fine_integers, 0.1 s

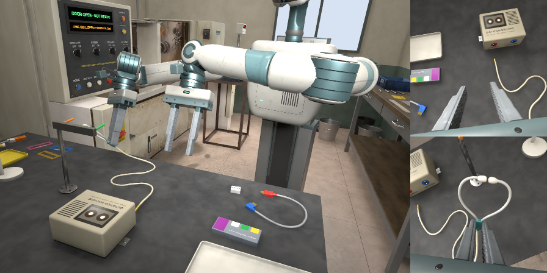R 602 -387 101, 42 9 -90, -32 -92 -24, 13. L 605 -121 147, 41 8 -91, 19 -98 0, 51. Base. Camera 1135 270 442, -80 -47 -36, -52 85 5
60170,-38711,10107,-28559,5518,-6049,1298,60499,-12054,14696,-30143,-2967,-6606,5068,0,0,0

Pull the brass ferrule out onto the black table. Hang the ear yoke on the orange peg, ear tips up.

61244,-40006,11092,-28485,3516,-8114,44,60540,-12054,14681,-30141,-2967,-6600,5068,1,-2,-1
